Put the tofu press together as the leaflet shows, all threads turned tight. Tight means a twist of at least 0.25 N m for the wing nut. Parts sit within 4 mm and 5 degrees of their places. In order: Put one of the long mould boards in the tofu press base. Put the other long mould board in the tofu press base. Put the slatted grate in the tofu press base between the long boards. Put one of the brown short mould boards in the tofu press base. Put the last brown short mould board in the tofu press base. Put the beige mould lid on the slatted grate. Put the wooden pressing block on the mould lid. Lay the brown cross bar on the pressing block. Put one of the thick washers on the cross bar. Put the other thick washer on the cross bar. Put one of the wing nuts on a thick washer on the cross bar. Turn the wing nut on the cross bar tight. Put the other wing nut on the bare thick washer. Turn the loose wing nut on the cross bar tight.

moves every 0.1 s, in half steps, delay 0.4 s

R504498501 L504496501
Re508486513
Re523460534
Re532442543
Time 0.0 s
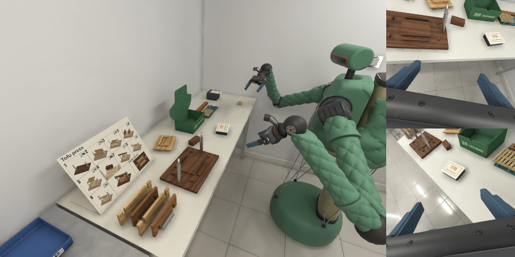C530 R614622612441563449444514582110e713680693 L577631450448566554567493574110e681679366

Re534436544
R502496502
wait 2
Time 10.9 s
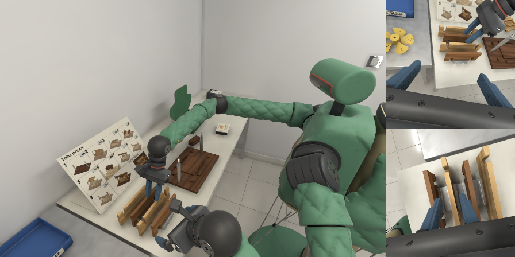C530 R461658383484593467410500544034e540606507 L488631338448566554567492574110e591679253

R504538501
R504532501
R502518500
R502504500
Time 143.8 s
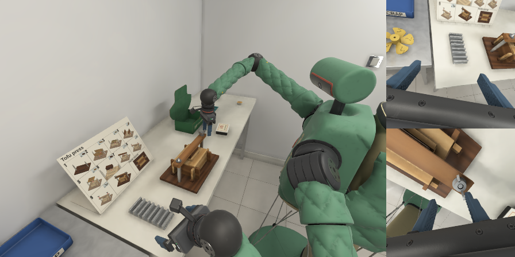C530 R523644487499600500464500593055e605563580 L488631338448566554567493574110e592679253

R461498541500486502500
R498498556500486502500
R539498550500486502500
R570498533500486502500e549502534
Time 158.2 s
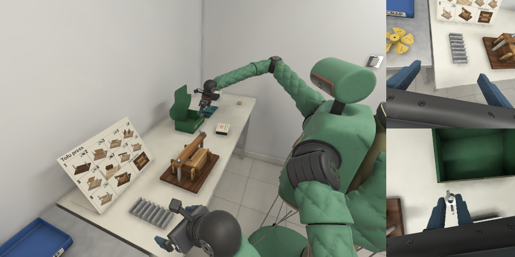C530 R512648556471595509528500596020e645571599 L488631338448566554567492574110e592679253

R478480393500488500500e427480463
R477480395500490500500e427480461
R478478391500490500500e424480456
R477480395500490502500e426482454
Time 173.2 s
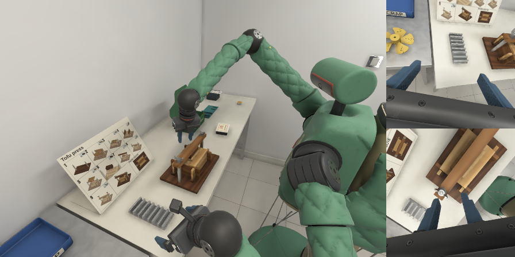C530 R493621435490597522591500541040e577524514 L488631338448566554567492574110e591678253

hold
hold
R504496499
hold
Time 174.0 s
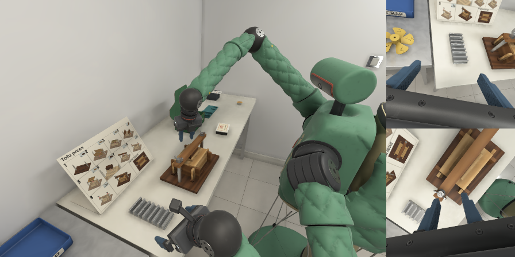C530 R494620435489597523591500541040e578523513 L488631338448566554567492574110e591678253

hold
hold
hold
hold
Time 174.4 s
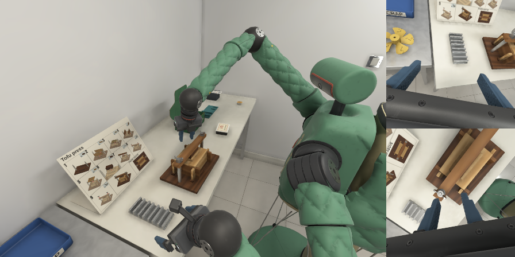C530 R494620435489597523591500541040e578523513 L488631338448566554567492574110e591678253

done
